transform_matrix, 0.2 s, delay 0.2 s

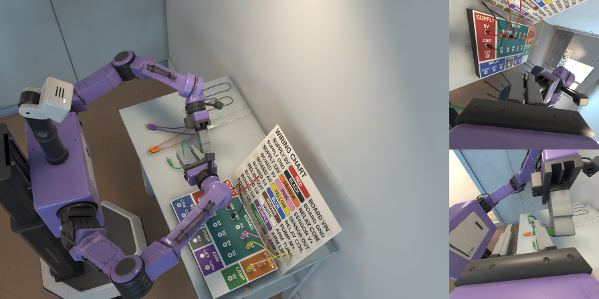R 444 -101 263, -20 95 -25, 98 19 -9, 42. L 510 -99 258, 0 -83 -56, 11 -55 83, 11. Base. Camera 256 -811 1454, 22 49 -84, 95 -32 6
right matrix: 0.036 0.979 -0.201 0.444 0.261 0.185 0.947 -0.101 0.965 -0.087 -0.249 0.263; gripper: 0.042
left matrix: 0.994 0.109 -0.002 0.510 0.058 -0.553 -0.831 -0.099 -0.092 0.826 -0.556 0.258; gripper: 0.011
base: 0.000 0.000 0.000

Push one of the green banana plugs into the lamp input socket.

right matrix: 0.047 0.992 -0.118 0.441 -0.020 0.119 0.993 -0.105 0.999 -0.045 0.025 0.273; gripper: 0.040
left matrix: 0.996 0.093 0.007 0.515 0.059 -0.567 -0.821 -0.096 -0.073 0.818 -0.570 0.252; gripper: 0.000
